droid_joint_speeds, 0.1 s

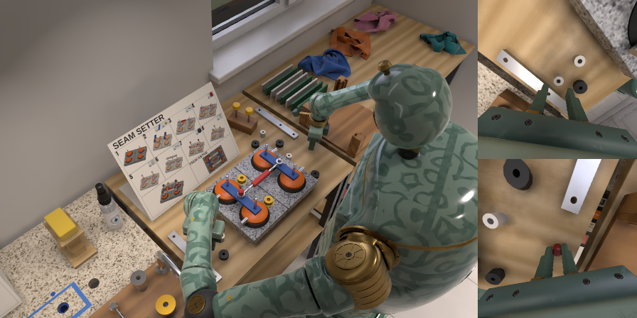R joints 20 73 -45 110 86 -81 42, 338 -406 19, 1 1 -100, 26 -96 -1, 17. L joints 64 37 -80 98 97 -102 18, 450 173 62, -1 0 -100, -96 -28 1, 34. Torso joints 366. Base. Camera 114 613 1123, 30 -57 -77, -87 -49 2

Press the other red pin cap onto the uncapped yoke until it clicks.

[0.07, 0.06, 0.01, 0.14, 0.10, -0.13, 0.12, 0.92, 0.00, 0.00, 0.00, 0.01, 0.00, 0.00, 0.00, 0.69, 0.000, 0.000, 0.000, 0.00]
